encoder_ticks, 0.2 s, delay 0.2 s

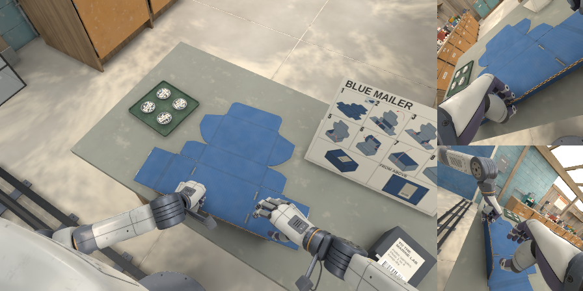R joints 69 72 -122 104 15 28 43, 383 -226 887, 8 46 -89, 42 79 45, 50, tips 15 14 124, 21 76 125, 4 80 126, -12 80 122, -27 84 109. L joints 1 5 -50 104 -22 -79 51, 380 -21 808, -5 -1 -100, -100 0 5, 0, tips 15 -32 123, 22 -44 122, 4 -46 123, -13 -46 120, -27 -49 110. Torso joints 807. Base. Camera 137 -201 1656, 47 21 -86, 39 -92 -1
2828,2863,659,3228,2219,2370,2532,50,15,14,124,21,76,125,4,80,126,-12,80,122,-27,84,109,2055,2108,1479,3234,1800,1153,2632,0,15,-32,123,22,-44,122,4,-46,123,-13,-46,120,-27,-49,110,807,0,0,2048

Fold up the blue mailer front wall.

2650,2875,739,3184,2386,2536,2386,43,15,18,124,21,74,125,4,75,126,-12,74,122,-28,77,109,2055,2106,1479,3206,1802,1166,2639,0,18,-62,110,20,-35,117,5,-43,121,-12,-43,119,-27,-49,110,807,0,0,2048
